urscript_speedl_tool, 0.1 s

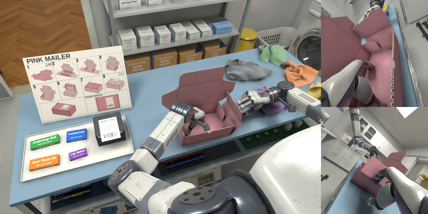R 372 772 680, -64 75 -16, -73 -66 -18, 43, tips 15 18 124, 23 76 125, 6 76 125, -10 40 66, -22 39 59. L 166 818 629, 1 100 4, -65 3 -76, 96, tips 15 13 122, 24 -106 124, 6 -106 125, -10 -40 66, -21 -39 59. Base. Camera 833, 1 74 68, 100 -1 0

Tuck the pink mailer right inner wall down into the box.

speedl(in_tool([-0.001, 0.108, 0.037, -0.14, 0.02, 0.01]), a=5) # right
rq_move(139) # right
set_thumb([0.000, 0.000, 0.000]) # right
set_index([0.000, 0.000, 0.000]) # right
set_middle([0.000, 0.000, 0.000]) # right
set_ring([0.000, 0.000, 0.000]) # right
set_little([0.000, 0.000, 0.000]) # right
speedl(in_tool([0.000, 0.000, 0.000, 0.00, 0.00, 0.00]), a=5) # left
rq_move(17) # left
set_thumb([0.000, 0.000, 0.000]) # left
set_index([0.000, 0.000, 0.000]) # left
set_middle([0.000, 0.000, 0.000]) # left
set_ring([0.000, 0.000, 0.000]) # left
set_little([0.000, 0.000, 0.000]) # left
set_base([0.000, 0.000, 0.00])
